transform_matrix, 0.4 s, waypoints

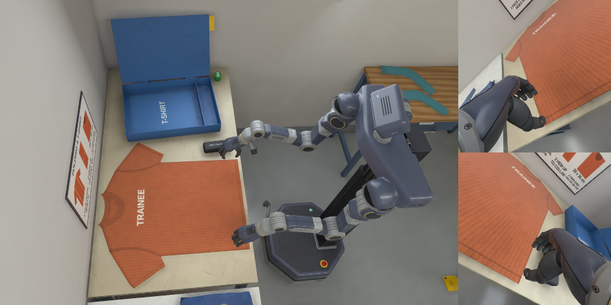R 534 -259 878, 0 0 -100, 100 3 0, 52, tips 15 14 124, 21 80 126, 4 80 125, -12 81 122, -28 83 109. L 517 178 875, 0 0 -100, -100 1 0, 52, tips 15 -13 124, 21 -80 126, 4 -81 125, -12 -81 121, -27 -83 110. Base. Camera 799 702 2462, -14 -52 -84, -99 11 10
right matrix: -0.028 1.000 -0.003 0.534 1.000 0.028 0.001 -0.259 0.001 -0.003 -1.000 0.878; gripper: 0.052; thumb: 0.015 0.014 0.124; index: 0.021 0.080 0.126; middle: 0.004 0.080 0.125; ring: -0.012 0.081 0.122; little: -0.028 0.083 0.109
left matrix: -0.009 -1.000 -0.005 0.517 -1.000 0.009 0.002 0.178 -0.002 0.005 -1.000 0.875; gripper: 0.052; thumb: 0.015 -0.013 0.124; index: 0.021 -0.080 0.126; middle: 0.004 -0.081 0.125; ring: -0.012 -0.081 0.121; little: -0.027 -0.083 0.110
base: 0.000 0.000 0.000

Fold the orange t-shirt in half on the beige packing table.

right matrix: -0.007 1.000 -0.004 0.533 1.000 0.007 0.000 -0.256 0.000 -0.004 -1.000 0.874; gripper: 0.051; thumb: 0.015 0.013 0.124; middle: 0.004 0.081 0.125
left matrix: 0.009 -1.000 0.003 0.530 -1.000 -0.009 0.003 0.193 -0.003 -0.003 -1.000 0.872; gripper: 0.053; little: -0.028 -0.084 0.110
